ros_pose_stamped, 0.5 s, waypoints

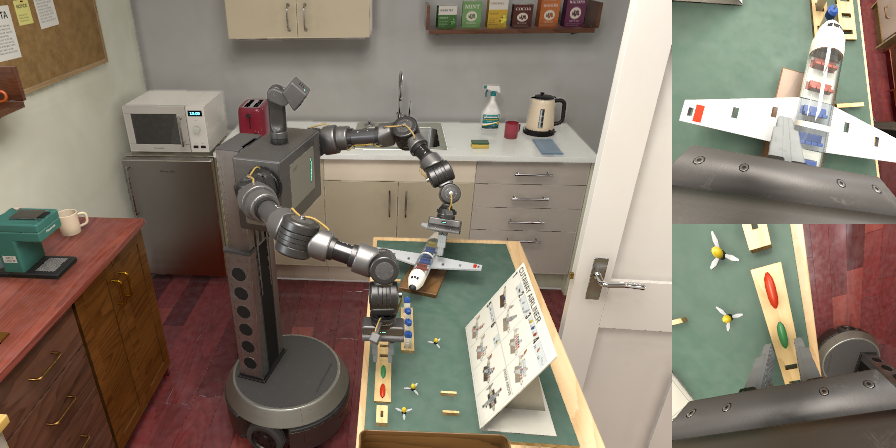R 573 -520 78, 1 0 -100, -97 -24 -1, 29. L 637 13 123, -2 -47 -88, -100 3 0, 0. Base. Camera 849 -1615 1080, -31 83 -46, 94 33 -2
right_pose: {position: {x: 0.5726, y: -0.5198, z: 0.0778}, orientation: {x: -0.787, y: 0.617, z: -0.001, w: 0.003}}
right_gripper: {position: 0.0290}
left_pose: {position: {x: 0.6375, y: 0.0134, z: 0.1227}, orientation: {x: 0.675, y: -0.697, z: 0.166, w: 0.174}}
left_gripper: {position: 0.0000}
base: {forward: 0.0000, left: 0.0000, turn_left: 0.000}

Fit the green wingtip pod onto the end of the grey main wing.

right_pose: {position: {x: 0.5753, y: -0.5181, z: 0.0332}, orientation: {x: -0.787, y: 0.616, z: 0.001, w: -0.002}}
left_pose: {position: {x: 0.6378, y: 0.0136, z: 0.1224}, orientation: {x: 0.675, y: -0.697, z: 0.166, w: 0.175}}
